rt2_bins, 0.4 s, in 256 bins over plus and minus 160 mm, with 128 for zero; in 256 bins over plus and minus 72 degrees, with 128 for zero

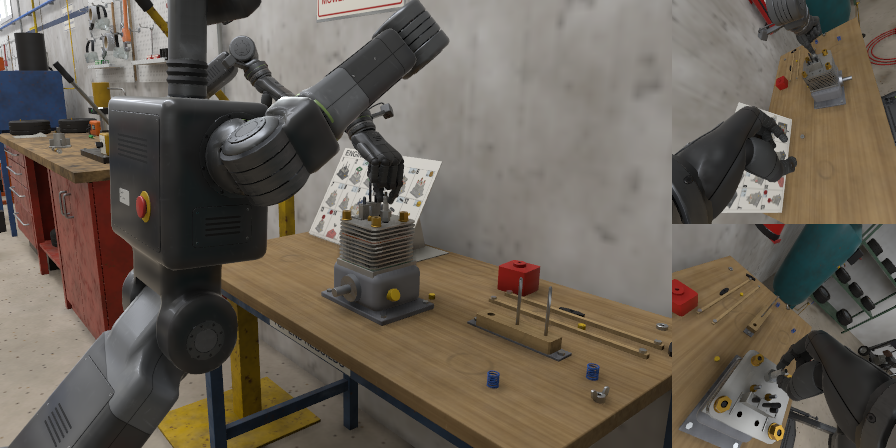R 418 -35 1001, 0 0 -100, 4 -100 0, 0, tips 11 38 123, 19 56 125, 6 45 63, -10 42 57, -22 42 51. L 410 365 1113, -1 0 -100, -50 87 0, 15, tips 15 -26 124, 15 -68 125, 7 -43 74, -10 -40 66, -22 -39 60. Base. Camera -352 -892 1233, 58 78 -24, 80 -60 -1

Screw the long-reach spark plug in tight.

0 128 128 128 127 128 62 255 130 127 129 127 131 130 128 128 128 128 129 127 128 128 128 128 128 128 128 128 128 217 128 128 128 128 128 128 128 128 128 128 128 128 128 128 128 128 128 128
